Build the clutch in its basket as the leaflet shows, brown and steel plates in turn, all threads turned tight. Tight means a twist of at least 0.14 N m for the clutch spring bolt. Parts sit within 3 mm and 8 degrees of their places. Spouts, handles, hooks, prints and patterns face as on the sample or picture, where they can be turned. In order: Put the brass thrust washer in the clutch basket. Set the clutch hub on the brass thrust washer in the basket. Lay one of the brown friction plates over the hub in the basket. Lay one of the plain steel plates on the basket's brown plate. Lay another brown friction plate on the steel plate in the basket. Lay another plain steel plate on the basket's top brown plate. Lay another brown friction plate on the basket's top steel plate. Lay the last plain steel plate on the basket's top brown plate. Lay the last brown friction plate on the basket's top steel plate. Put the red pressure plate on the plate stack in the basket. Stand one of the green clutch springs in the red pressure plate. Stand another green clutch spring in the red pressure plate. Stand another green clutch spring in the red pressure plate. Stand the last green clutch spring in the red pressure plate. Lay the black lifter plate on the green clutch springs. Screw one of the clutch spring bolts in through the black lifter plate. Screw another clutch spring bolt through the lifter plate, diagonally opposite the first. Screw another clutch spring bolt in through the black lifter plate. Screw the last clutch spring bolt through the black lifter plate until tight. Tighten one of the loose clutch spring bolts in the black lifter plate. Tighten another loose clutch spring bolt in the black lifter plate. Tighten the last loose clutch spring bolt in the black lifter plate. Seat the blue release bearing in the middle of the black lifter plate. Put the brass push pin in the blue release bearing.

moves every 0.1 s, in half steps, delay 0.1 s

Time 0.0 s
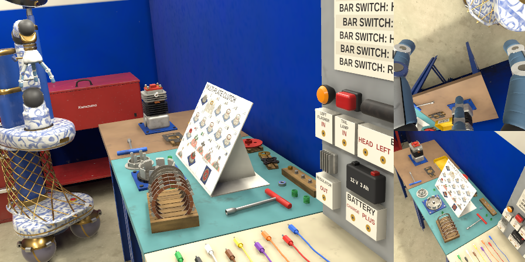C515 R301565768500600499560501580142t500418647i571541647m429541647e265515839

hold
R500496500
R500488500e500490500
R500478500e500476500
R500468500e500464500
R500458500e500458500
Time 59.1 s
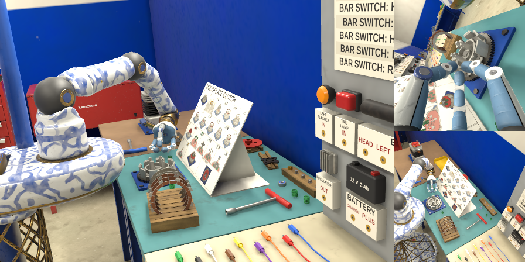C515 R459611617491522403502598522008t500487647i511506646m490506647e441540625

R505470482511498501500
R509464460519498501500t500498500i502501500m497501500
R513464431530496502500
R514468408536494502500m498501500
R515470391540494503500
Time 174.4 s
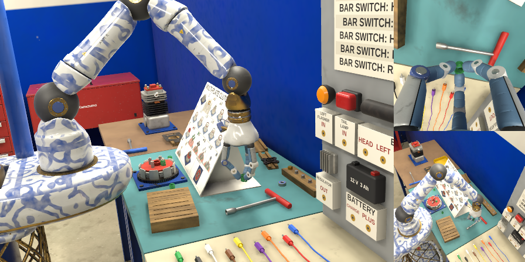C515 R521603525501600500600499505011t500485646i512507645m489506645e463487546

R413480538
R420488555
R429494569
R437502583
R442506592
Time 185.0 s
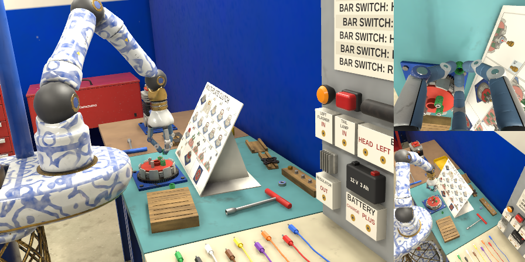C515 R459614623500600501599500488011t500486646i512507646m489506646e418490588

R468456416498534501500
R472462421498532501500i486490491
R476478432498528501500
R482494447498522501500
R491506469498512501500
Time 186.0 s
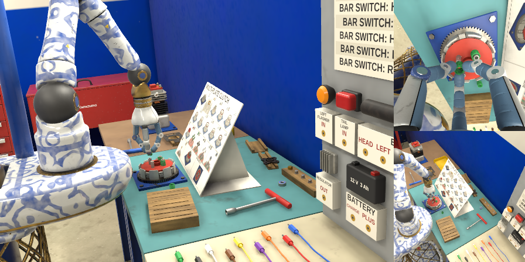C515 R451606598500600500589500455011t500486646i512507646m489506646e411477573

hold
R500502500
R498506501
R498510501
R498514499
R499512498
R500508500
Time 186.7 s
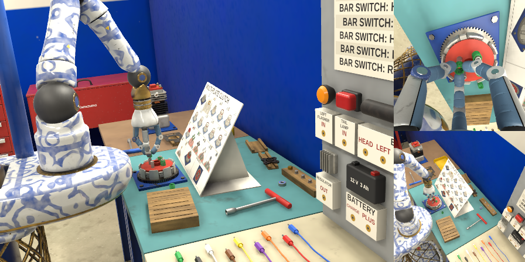C515 R450608598500600500589500455011t500486646i512507646m489506646e412477575

hold
hold
Ri486489491m514493492
hold
R500500500
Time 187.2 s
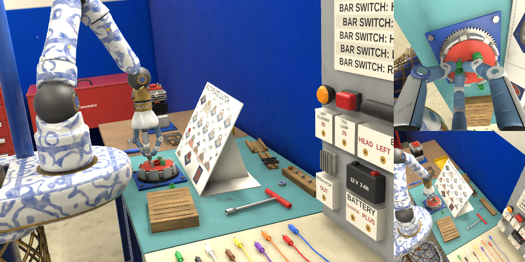C515 R450609598500600500589500455011t500486646i512507646m489506646e412478576

R500504500
R500508500
R499514498
R499518498
R500516500
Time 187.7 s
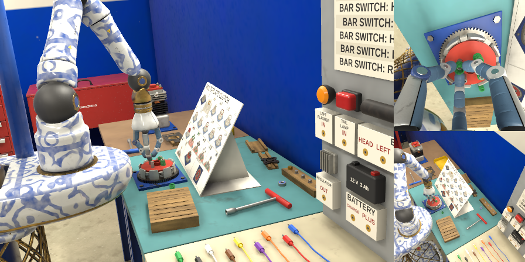C515 R450611598500600500589500455011t500486646i512507646m489507646e413479577

R500512500
hold
hold
hold
Rt500506497i493495496m507496496
R500498500t500499500i499500500m501500500
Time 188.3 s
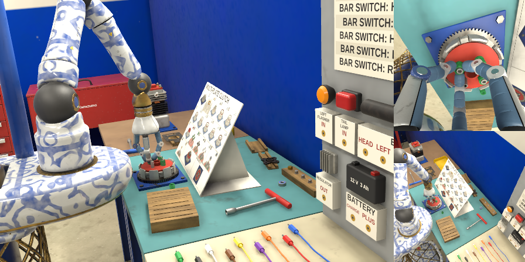C515 R450613598500600500589500455011t500486646i512507646m489507646e415480578

Ri501500500m499500500
Rt500499500i501501500m499501500
Rt500498500i501501500m498501500
Ri501501500
Ri502501500
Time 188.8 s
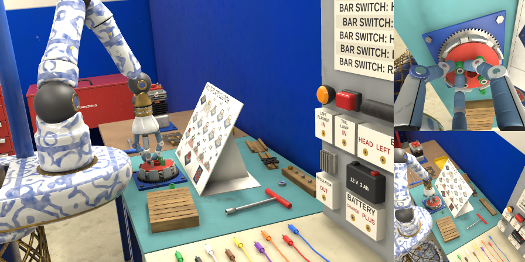C515 R450613598500600500589500455016t500484646i514508646m487508646e415480578

hold
Ri502501500
hold
Ri501501500
hold
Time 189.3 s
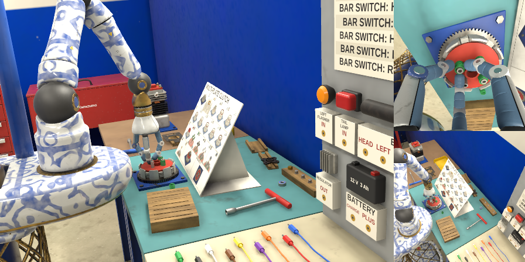C515 R450613598500600500589500455018t500482646i516508646m486508646e415480578

hold
Rt500498500i503502500m498501500
hold
hold
hold
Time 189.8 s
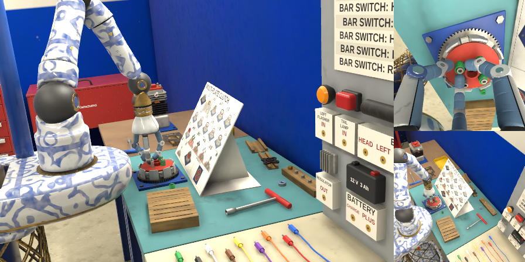C515 R450613598500600500589500455021t500481646i517509645m485509646e415480578

Ri502502501
hold
Ri502503501
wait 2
R502492499
R502482499
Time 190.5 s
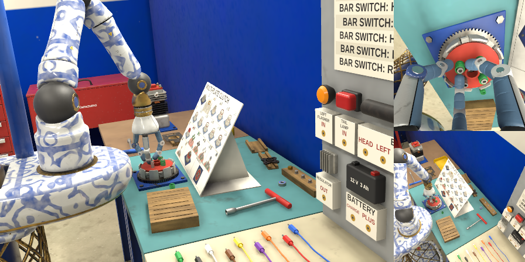C515 R450613598500600500589500455022t500480646i518509645m484509646e415480578

R505472490i501502501
R511468480t500499500i499500501m499501500
R524474462i499499500m498501500
R534488446t500498500i500499500m497501500
R544504430
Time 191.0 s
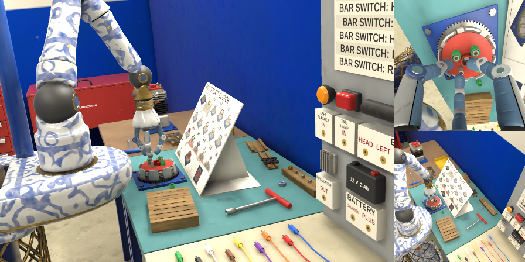C515 R453607594500600500589500455025t500480646i519511647m484510646e414476572

R551514420498502501500
R553520417
R547524421e560510490
R539528434e557516495
R529532452e553518497
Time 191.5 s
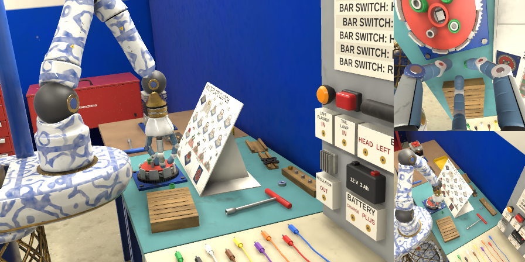C515 R465610574500600500589500454027t500478646i519510647m481511646e428476568

R517528472
R508520485
hold
R501504498
R500500500
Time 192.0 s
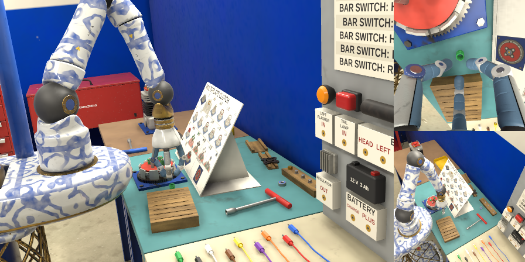C515 R470616567500600500589500454027t500478646i519510647m481511646e437479567

hold
hold
hold
R501506504
R500512506
R500520506501502502500
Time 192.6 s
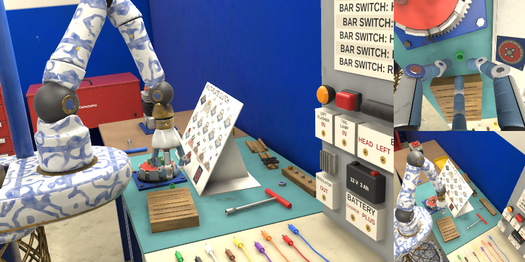C515 R470617567500600500589500454027t500478646i519510647m481511646e438480567

R500524506
R502526506
R501522504
R501518502
R500516500t500502500i498499500m502499500
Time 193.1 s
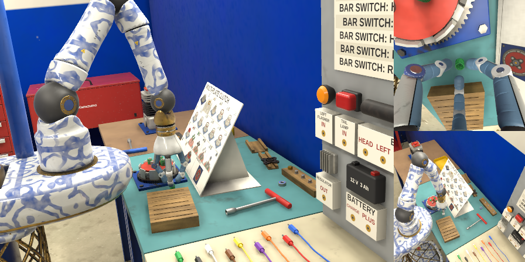C515 R470623569499600500588500453027t500478646i519510647m481511646e443484569

R500512500t500501499i497499499m502499499
R500508500t500505498i492496497m507496497
Rt500501500i499500500m500500501
Rt500503499i495497498m504498498
Rt500498502i502501502m498501502
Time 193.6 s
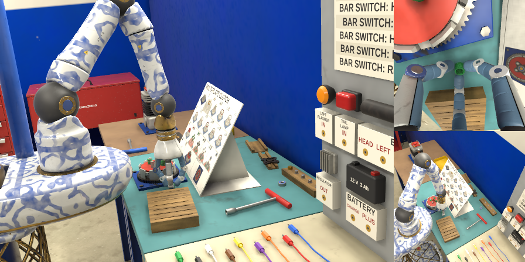C515 R470626569500600500588500453018t500482645i514508645m485508645e447486569

Rt500502501i498499501m502499501
hold
Rt500504500i497498500m503498500
Rt500504500i496498500m504498500
Rt500502500i496498500m504498500
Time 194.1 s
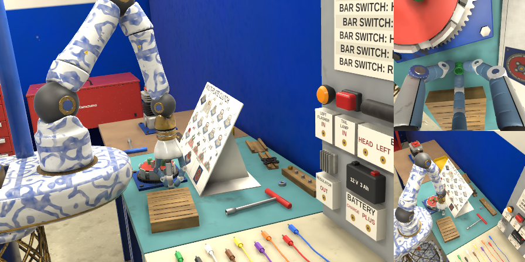C515 R470626569500600500588500453016t500483646i513508646m486508647e447485569

Rt500504498i495497497m506497497
Rt500508496i489493493m511493493
Rt500513493i484491489m516491489
Ri485492490
Ri486492491m514492491
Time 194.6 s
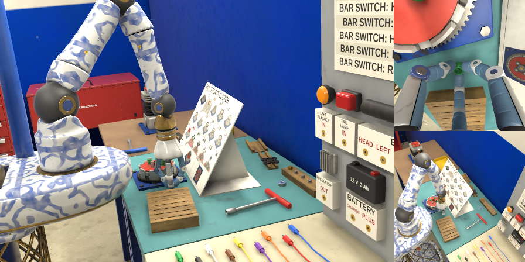C515 R470626569500600500588500453011t500485646i511506646m488507646e447485569

hold
Rm513491491
hold
R500494500
R500484500
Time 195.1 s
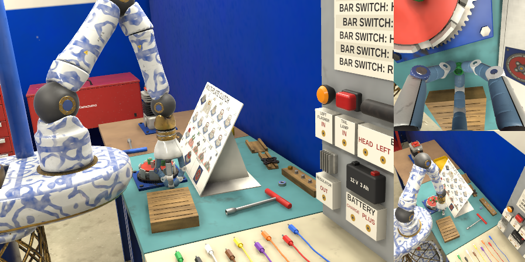C515 R470626569500600500588500453011t500485646i511506645m488507645e447485569

R495470506500504500500
R489452514500510500500
R478442530500520500500
R466438546499532498500i486493492m513490492
R455442559498542499500
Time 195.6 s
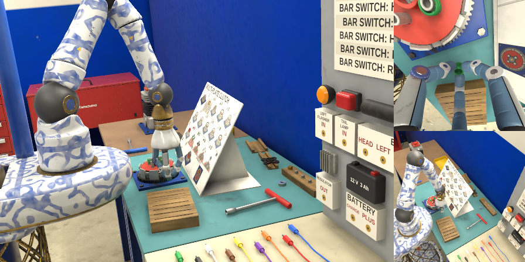C515 R468616572499600501585501447011t500485646i511506645m488507645e435480570

R449446567498548501500
R451458567500546500500
R460478556500538500500
R472496538500526500500
R485506521500516500500
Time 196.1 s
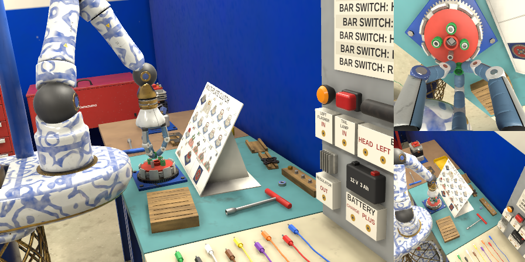C515 R456605587500600500559500419011t500485646i511506645m488507646e412476572

R492508509
hold
hold
hold
R502502499
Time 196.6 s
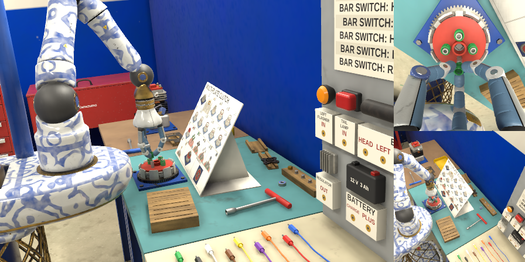C515 R453606590500600500553500415011t500485646i511506645m488507646e410477574

R502504499
R501508498
R501510498
R499512498
R499510498
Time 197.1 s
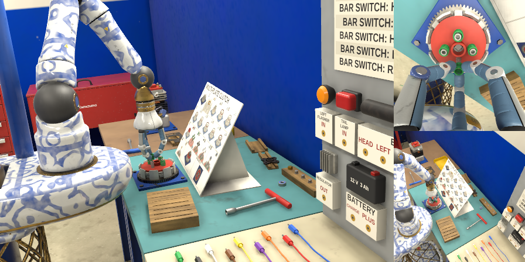C515 R454608590500600500554500416011t500485646i511506645m488507646e411477575

R499508498
R500506500
Rm513489492
hold
hold
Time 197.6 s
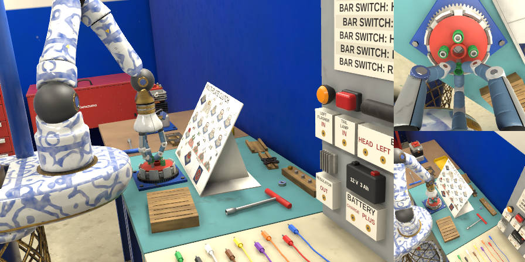C515 R453609590499600500554500416011t500485646i511506645m488507646e412478576

R500502500
R500508500
R500514500
R500518500i488491492m514491492
R499516498
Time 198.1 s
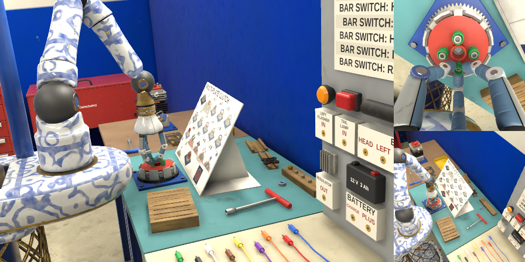C515 R453611590500600500554500416011t500485646i510507645m487505646e413479577

R499512498t500510495i491491494m512493494
Rt500508496i493493496m510495495
hold
Ri492493495
Rt500509495
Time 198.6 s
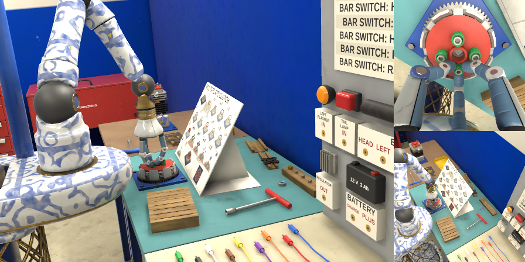C515 R453614589500600500553500416012t500485646i511506646m487507646e415481579

hold
Rt500505498i495496497m506496497
R500498500t500501500i499500500m500499500
Rt500499500i501501500m499500500
Rt500499500i501501500m498501500
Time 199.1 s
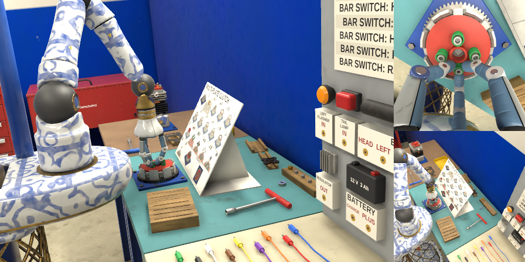C515 R453613589500600500553500416014t500484646i512507646m487507647e415480579

Rt500498500i502501500
Rt500498500m498501500
Ri502501500
Ri502501500
Ri502501500
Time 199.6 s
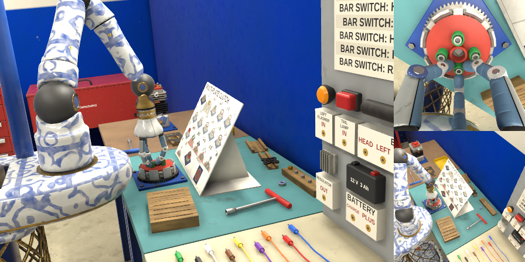C515 R453613589500600500553500416018t500482646i513508646m484509647e415480578

Ri502501500
Ri502500500
hold
Ri503500501
hold
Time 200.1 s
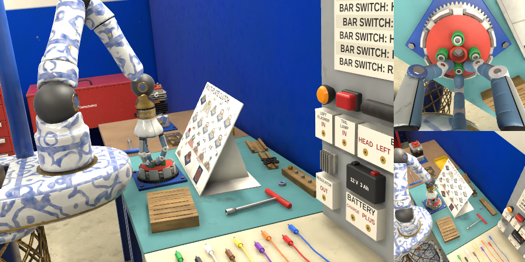C515 R453613589500600500553500415019t500481646i514509645m484509647e415480578

hold
R501494502
R501488502
R500482500t500501500
R500480500i501501500
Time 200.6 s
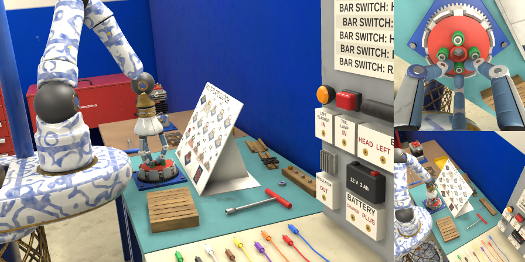C515 R453612590500600500553500415020t500481646i516508646m484509647e414480578

R500482500t500499500m499501500
R500486500
hold
hold
R500500500
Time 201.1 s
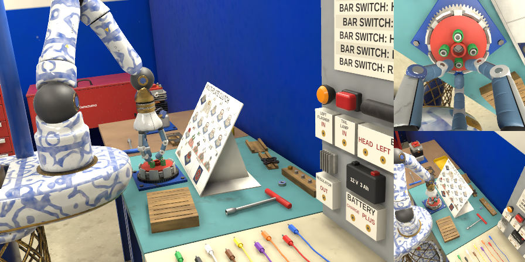C515 R453608590500600500553500415022t500481646i517509646m483510647e412478575

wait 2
Rt500491503i508505503m492505503
Rt500472506i525515506m475515506
Rt500450503i542525503m457525503
Rt500451498i545526497m455526497
Rt500465495i533519495m468519494
Rt500483495
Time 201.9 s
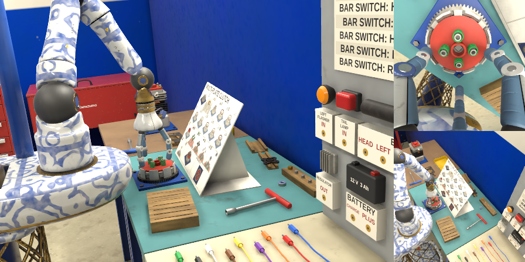C515 R453608590500600500553500416111t500435651i554531651m446532652e412478575

Ri507504498
Rt500498499
hold
hold
B504504500
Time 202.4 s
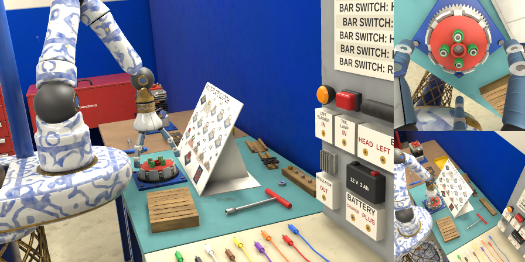C515 R453608590500600500553500416142t500418647i571541647m430541647e412478575

B512512500
B522521500
B527525500
B523522500
B513513500
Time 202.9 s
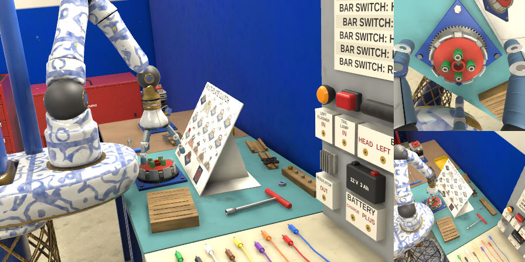C515 R459608599500600500553500416142t500418647i571541647m430541647e417478584

hold
hold
hold
hold
R500488500t500501500i499499500m500499500
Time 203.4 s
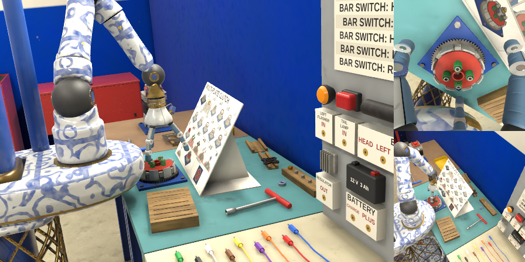C515 R461608603500600500553500416142t500418647i571541647m430541647e419478588

R500472500t500507500i494496500m505496500
R504452499500498500500t500512500i490494500m510494500
R510434499500492500500t500511500i491495499m509495500
R520426498500484500500t500509500i492495499m509495499
R530426497500476500500t500506499i491495499m509495499
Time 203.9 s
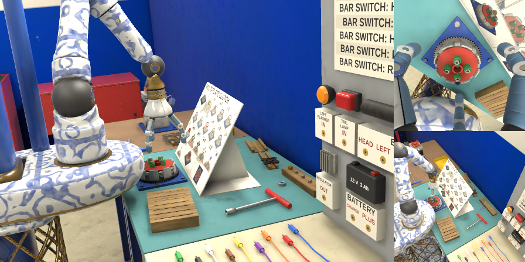C515 R462599602500600500556500417126t500429647i562535647m438536647e415473582

R542428494500470500500t500505500i490495500m509495500
R549428489498464501500t500505500i490494500m510494500
R553430490498460501500t500507500i489494500m511494500
R553430490500460500500t500508500i490494500m510494500
R553430490500460500500t500508500i490494499m510494499
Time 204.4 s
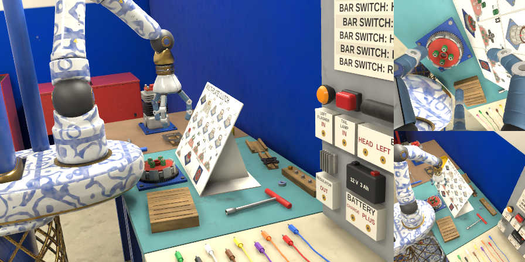C515 R472580600500600500577500436098t500438647i548528647m452527647e417468568

R553430490500460500500t500508500i490494495m510494495
R554432492498460501500t500508500i490494491m510494491
R554432492498462501500t500509500i489494487m511494487
R554432492500460500500t500510497i490494491m510494491
R554434492500460500500t500512492i490494495m510494495
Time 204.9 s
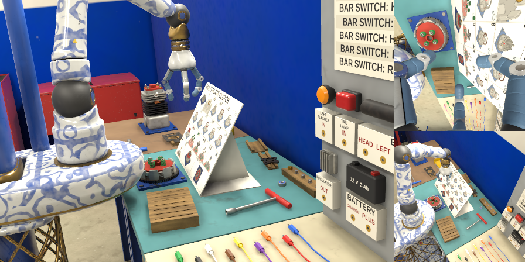C515 R486562598499600500594500466064t500451647i531518638m469518638e421466563

R561444494500462500500t500512488i492495498m508495498e519512530
R571454500500466500500t500512489
R584468508500468500500t500510493
R593480512500470500500t500508497
R603492515500472500500t500506499
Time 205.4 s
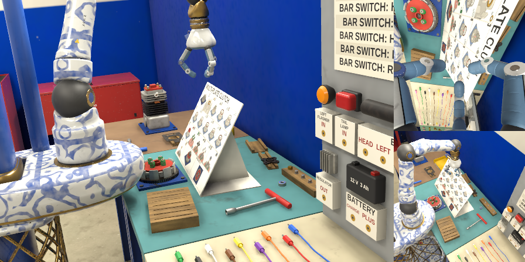C515 R503548597499600500600501499035t500470633i520511632m480512632e429470571

R610500517499472498500t500505500
R612502519501474498500t500494502i496498499m504498499
R610504519502474499500t500502500i499500500m501500500
R603512517502476499500
R593522516501478498500i502501501
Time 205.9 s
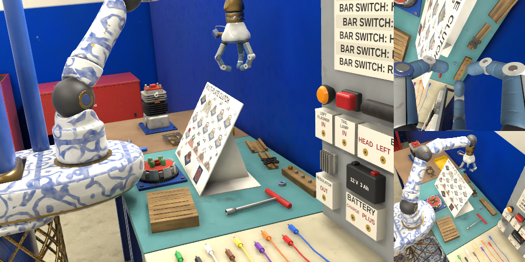C515 R531546601499600499597501524030t500473634i518510632m482510632e453485582

R572538512501484498500
R553556509502488499500
R531574505m499500500e522538512
R514586504
R506592505501500498500
